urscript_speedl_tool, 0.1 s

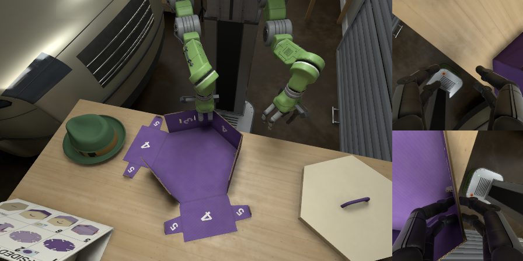R -11 780 593, -1 99 15, -5 -15 99, 1, tips 18 -10 141, 18 7 141, -18 10 141, -18 -8 140. L 265 748 525, -13 99 -5, -91 -14 -40, 68, tips 18 42 147, 18 -42 147, -18 -42 147, -18 42 146. Base. Camera 868, -5 83 55, 100 6 0

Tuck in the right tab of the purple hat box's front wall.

speedl(in_tool([0.063, 0.024, -0.003, 0.00, 0.07, -0.43]), a=5) # right
rq_move(255) # right
set_thumb([0.000, 0.000, 0.000]) # right
set_index([0.000, 0.000, 0.000]) # right
set_middle([0.000, 0.000, 0.000]) # right
set_ring([0.000, 0.002, -0.012]) # right
speedl(in_tool([0.000, 0.000, 0.000, 0.00, 0.00, 0.00]), a=5) # left
rq_move(117) # left
set_thumb([0.000, 0.000, 0.000]) # left
set_index([0.000, 0.000, 0.000]) # left
set_middle([0.000, 0.000, 0.000]) # left
set_ring([0.000, 0.000, 0.000]) # left
set_base([0.000, 0.000, 0.00])
